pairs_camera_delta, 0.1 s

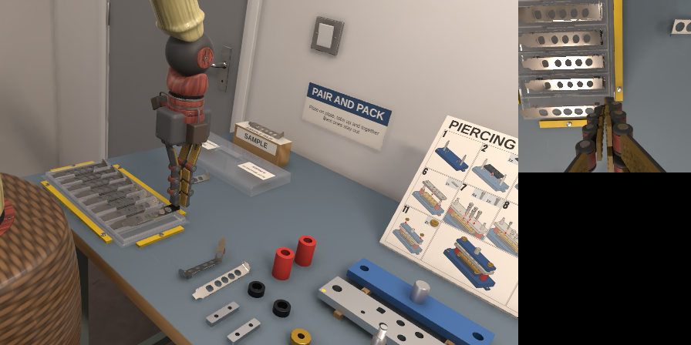R -158 45 862, -15 90 42, 66 -22 71, 0. Base. Camera 485, 16 -89 -42

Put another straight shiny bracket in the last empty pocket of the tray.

position x=-1 y=+5 z=+2 rotation rx=+0.4 ry=+0.1 rz=+0.0 grip=-1 | base forward=+0 left=+0 turn_left=+0.0
